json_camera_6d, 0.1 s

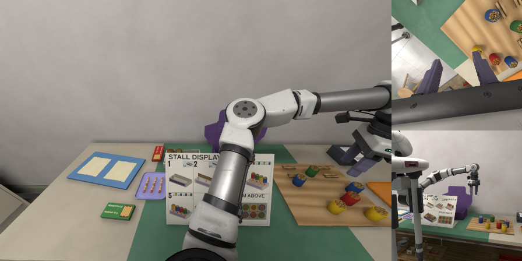R 471 105 398, -1 81 58, 51 -49 70, 52. Base. Camera 1480, 0 -81 -58
{"arm": {"position": [0.471, 0.105, 0.398], "rotation": [-0.859, -0.308, 0.409, 0.512, -0.494, 0.703], "gripper": 0.052}, "base": [0.000, 0.000, 0.000]}

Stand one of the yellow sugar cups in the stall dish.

{"arm": {"position": [0.530, 0.106, 0.399], "rotation": [-0.858, -0.305, 0.413, 0.513, -0.501, 0.697], "gripper": 0.055}, "base": [0.000, 0.000, 0.000]}
